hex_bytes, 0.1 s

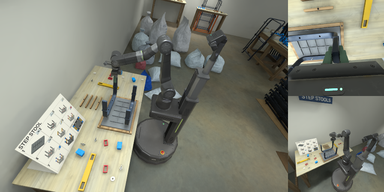R -116 798 997, 1 100 0, 13 0 99, 17. Base. Camera 1047, 11 68 72, 99 -16 0

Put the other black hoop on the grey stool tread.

7F0806820800800800FFB800800800
